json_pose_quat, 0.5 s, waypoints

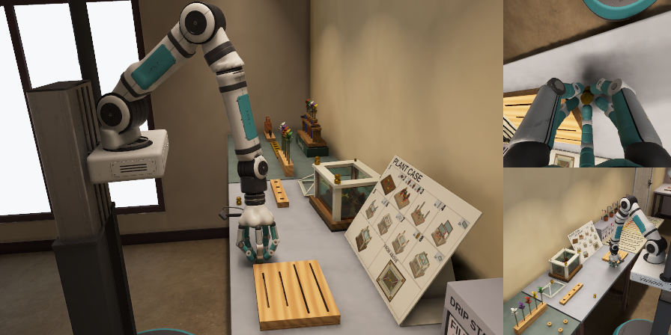R 413 -217 850, -2 -24 -97, 97 24 -8, 28, tips 0 -22 147, 21 -7 146, 13 18 146, -13 18 146, -21 -7 147. Base. Camera 268 -1170 1430, 14 94 -31, 99 -16 -5
{"arm": {"position": [0.413, -0.217, 0.850], "rotation": [0.068, 0.606, 0.786, -0.102], "gripper": 0.028, "thumb": [0.000, -0.022, 0.147], "index": [0.021, -0.007, 0.146], "middle": [0.013, 0.018, 0.146], "ring": [-0.013, 0.018, 0.146], "little": [-0.021, -0.007, 0.147]}, "base": [0.000, 0.000, 0.000]}

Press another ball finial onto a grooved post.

{"arm": {"position": [0.413, -0.217, 0.839], "rotation": [0.070, 0.606, 0.786, -0.102], "gripper": 0.015, "thumb": [0.000, -0.014, 0.147], "index": [0.015, -0.004, 0.146], "middle": [0.009, 0.012, 0.147], "ring": [-0.009, 0.012, 0.147], "little": [-0.013, -0.004, 0.147]}}
